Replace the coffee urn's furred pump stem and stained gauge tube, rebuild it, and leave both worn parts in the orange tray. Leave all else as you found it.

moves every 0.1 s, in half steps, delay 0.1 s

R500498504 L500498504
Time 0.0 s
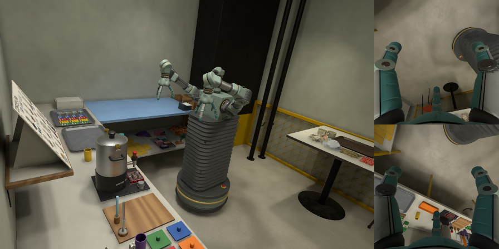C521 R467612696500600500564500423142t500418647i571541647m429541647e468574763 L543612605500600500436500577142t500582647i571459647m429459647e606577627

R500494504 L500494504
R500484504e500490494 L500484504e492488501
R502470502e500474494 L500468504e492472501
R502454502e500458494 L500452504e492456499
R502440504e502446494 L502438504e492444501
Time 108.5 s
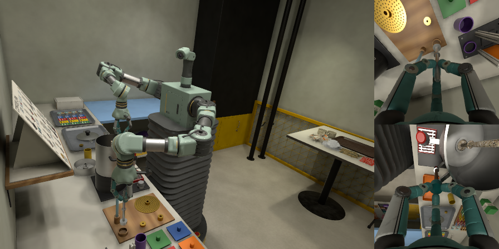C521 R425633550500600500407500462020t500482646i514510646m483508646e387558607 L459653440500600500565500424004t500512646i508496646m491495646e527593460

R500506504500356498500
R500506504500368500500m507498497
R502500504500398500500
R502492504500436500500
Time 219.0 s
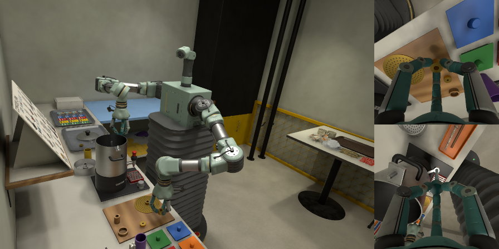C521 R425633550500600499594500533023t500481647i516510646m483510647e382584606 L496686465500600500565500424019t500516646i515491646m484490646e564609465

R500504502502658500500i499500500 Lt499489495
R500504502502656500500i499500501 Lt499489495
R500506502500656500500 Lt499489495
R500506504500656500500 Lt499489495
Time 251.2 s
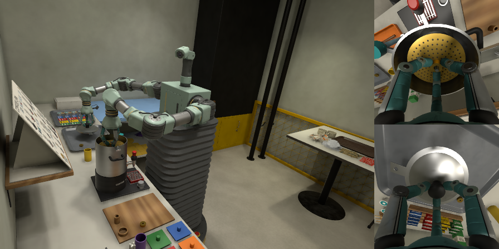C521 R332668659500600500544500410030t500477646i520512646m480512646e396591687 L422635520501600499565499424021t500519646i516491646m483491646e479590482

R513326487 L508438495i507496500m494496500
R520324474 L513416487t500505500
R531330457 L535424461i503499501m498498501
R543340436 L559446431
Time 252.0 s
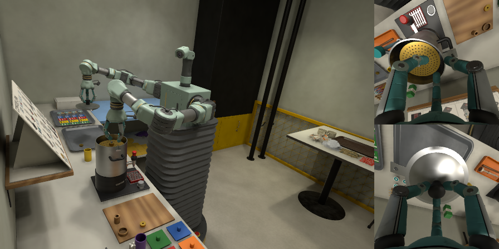C521 R342619643500600500544500410030t500477646i520512646m480512646e394580685 L435621503501600499565499424037t500526646i523487647m477486647e498580469

R595458358 L619502360
R597476356 L618506362
R599490354 L616522365500500500500
R599496352 L614544369
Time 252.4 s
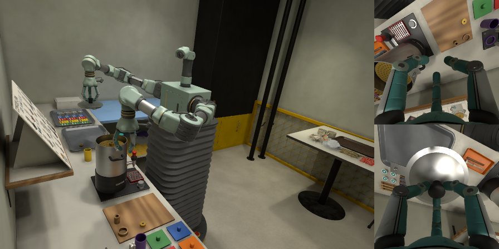C521 R357612620500600501544501410030t500477646i520512646m480512646e389577676 L454622480500600499565499424037t500526646i523487647m477486647e523580460

R599496352 L605572377
R599496350e457494383 L594598390500500500500
R599496352e460494369 L577628412
R599496352500502498500e465494358 L561648433e565584505
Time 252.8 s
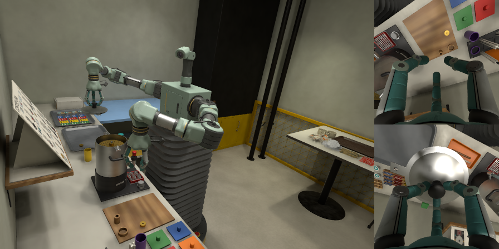C521 R372612596500600501544501410030t500477646i520512646m480512646e382577658 L470634461500600500565500424037t500526646i523487647m477486647e542587459

R599496352 L543664457e541588509
R599498352 L526672474
R597498354500500500500i480489490m518490491 L513666489500500502500
R597496354e507490335 L506654498
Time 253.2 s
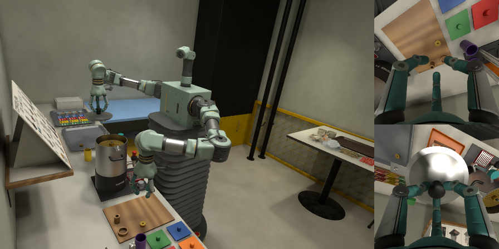C521 R388612571501600501543501410030t500477646i520512646m480512646e378577633 L477661453501600500565500424037t500526646i523487647m477486647e547601460

R597496354e519488336 L504620502
R599496354e533488333 L502584504
R597496354 L502544504
R595496356
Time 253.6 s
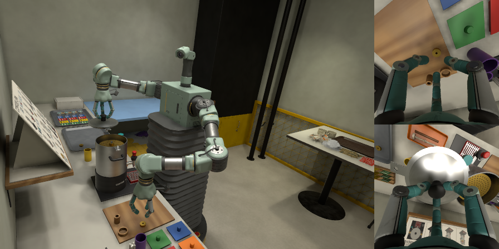C521 R403612547501600502544501410030t500478646i519512646m480512646e383574606 L477680452500600501565501424037t500526646i523487647m477486647e547610462

R590496367
R581498381
R561500411 L500496502
R542504443
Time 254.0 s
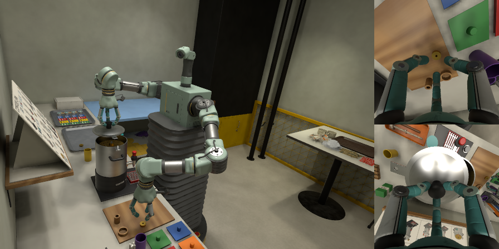C521 R418612525501600502544501410030t500478646i519512646m480512646e393573585 L478682452500600501565501424037t500526646i523487647m477486647e547610462

R520502472
hold
R502498500
hold
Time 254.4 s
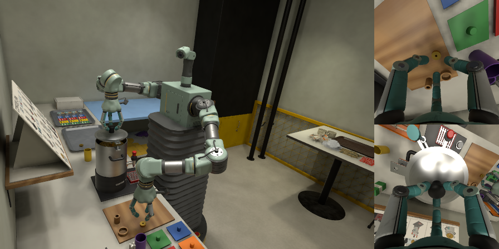C521 R421613519501600501544501410030t500478646i519512646m480512646e395574581 L478682452500600500565501424037t500526646i523487647m477486647e547610462

hold
hold
hold
L500496504
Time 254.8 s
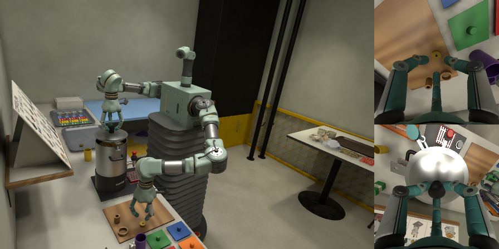C521 R421613519501600501544501410030t500478646i519512646m480512646e395574581 L478682452500600500565501424037t500526646i523487647m477486647e547610462

R499498508 L498496506
Rt499516493i480488489
R499498508
hold
hold
